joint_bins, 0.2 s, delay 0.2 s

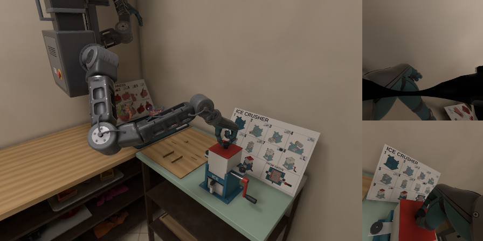R joints -30 37 50 111 48 -66 3, 361 -650 1100, 9 -3 -100, 90 -42 10, 11, tips 14 29 124, 15 64 125, 6 45 63, -11 43 56. L joints 104 -20 53 87 -64 -115 -54, 532 393 1544, 0 0 -100, -100 0 0, 96, tips 15 12 123, 21 -106 124, 4 -106 125, -13 -107 122. Torso joints 616. Base. Camera -262 -1113 1551, 57 70 -42, 77 -63 0

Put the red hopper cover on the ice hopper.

128 128 128 128 128 128 128 0 128 128 128 128 128 128 128 128 128 128 128 128 128 128 128 128 128 128 128 255 128 128 128 128 128 128 128 128 128 128 128 128 128 128 128 128
